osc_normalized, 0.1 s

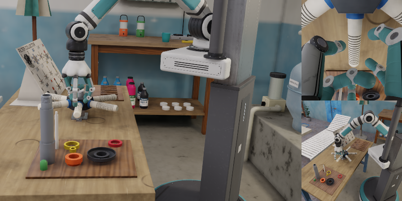R 367 502 106, -2 3 -100, -95 31 2, 73, tips 0 -30 147, 53 -17 147, 21 28 146, -40 55 146, 20 7 93. Base. Camera -483 1528 482, 44 -85 -27, -88 -47 6

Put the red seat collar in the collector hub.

[-0.025, 0.009, 0.003, -0.001, 0.001, -0.021, 0.10, 0.000, -0.024, -0.001, -0.051, 0.015, 0.000, 0.003, 0.012, -0.002, 0.043, -0.059, 0.003, -0.031, -0.009, 0.070, 0.000, 0.000, 0.000]
